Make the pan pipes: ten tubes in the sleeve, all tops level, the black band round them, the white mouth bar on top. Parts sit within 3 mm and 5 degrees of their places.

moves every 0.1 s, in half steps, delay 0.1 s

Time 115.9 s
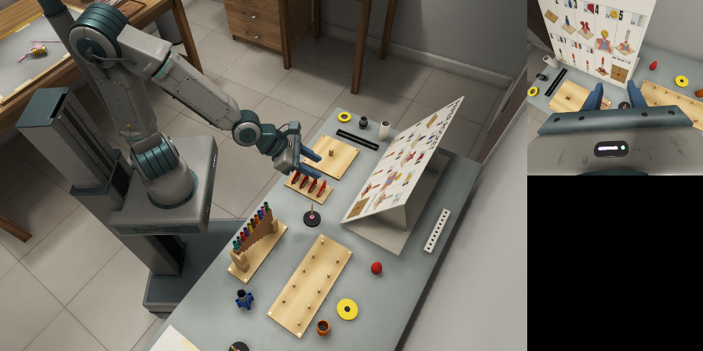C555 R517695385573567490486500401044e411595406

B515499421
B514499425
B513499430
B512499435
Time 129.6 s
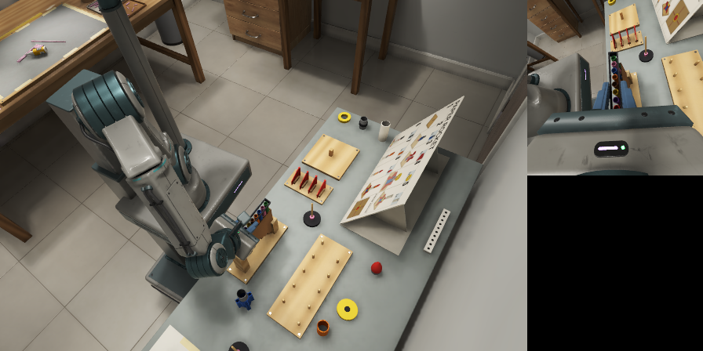C555 R470710361531566569578524443020e423601362

R502510499483500476500
R500506500
hold
R500500500500500500500
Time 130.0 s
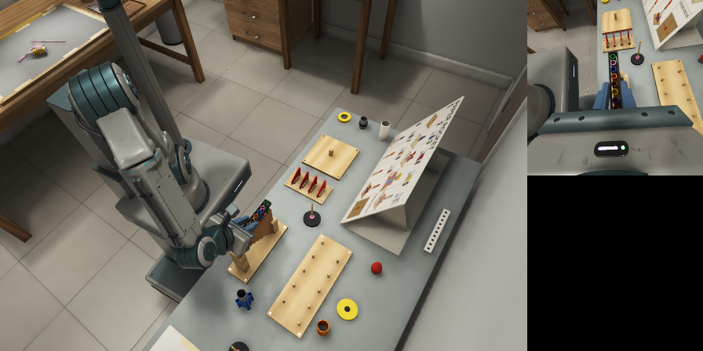C555 R470712361540567562581507441020e421600366

hold
hold
R500512500496500493500
R500526500492500488500
R498532501495500491500
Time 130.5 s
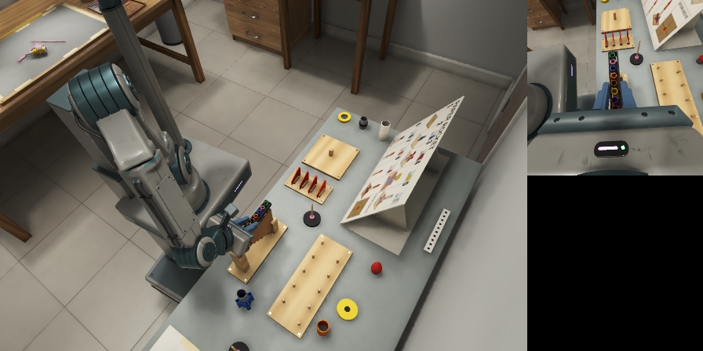C555 R470713361542567561581503441020e421600366

R498528501497500497500
R500518500
hold
hold
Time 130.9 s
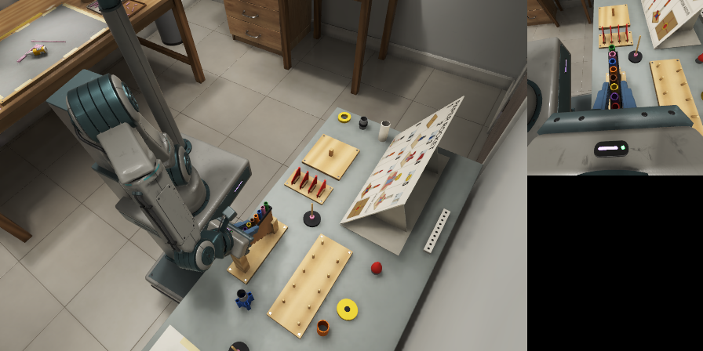C555 R470718361544567560581500441020e421602361

R500500500500500500516
hold
hold
hold
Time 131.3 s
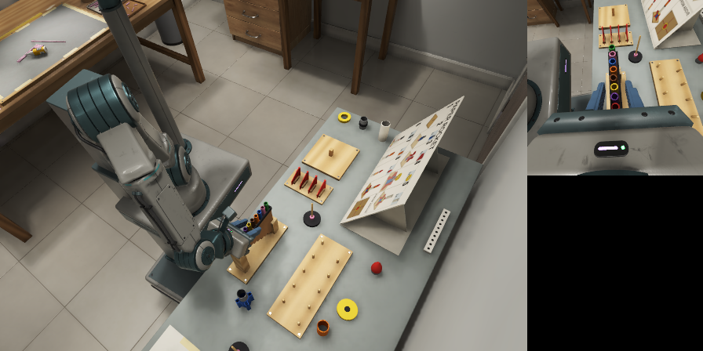C555 R470718361544567560581500441036e421602361

R500496500
R497472497
R496444493
R495418491
R502410485500500500520
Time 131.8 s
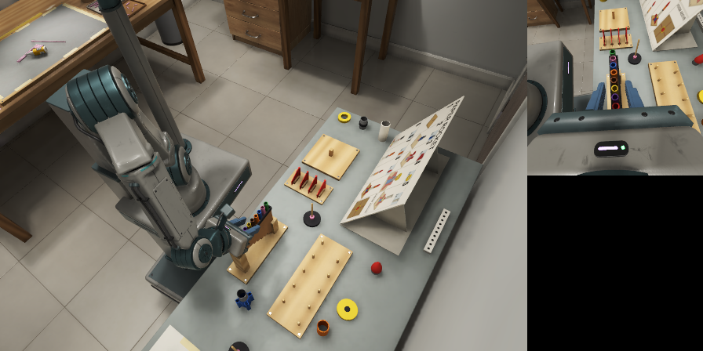C555 R469712360544567560581500441036e420599367

R528430469
R563456450
R586482439
R592494438
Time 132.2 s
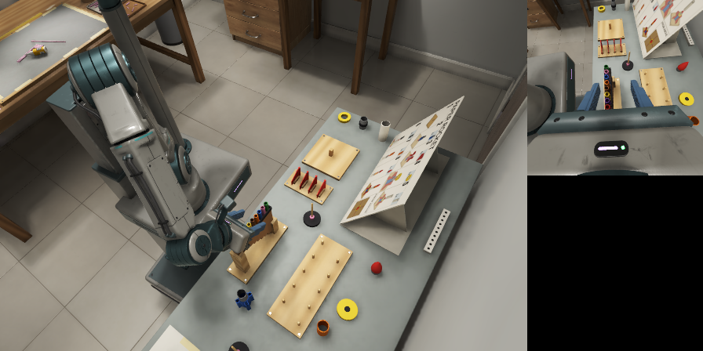C555 R475698354544567560581500441056e419597374

R595500441e527528421
R598502442
R599502448
R605502459
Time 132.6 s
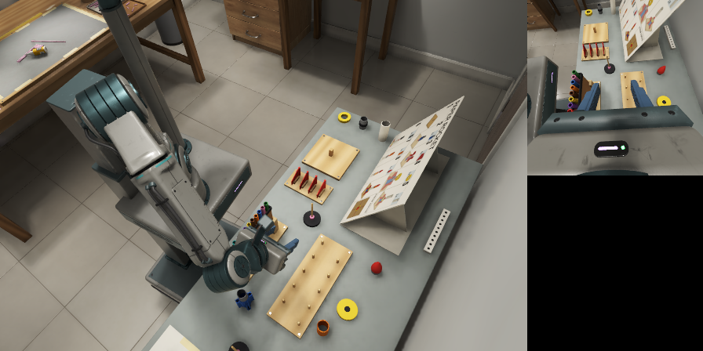C555 R495697341543567560581500441056e426603359

R609502472500500500500
R611502482
R614502490
R614500498
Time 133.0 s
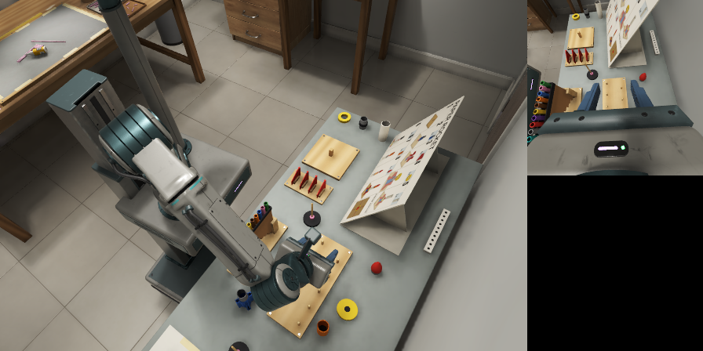C555 R518697335543567561581501442056e436611348

R613502500
R613506502
R612516507
R608526514
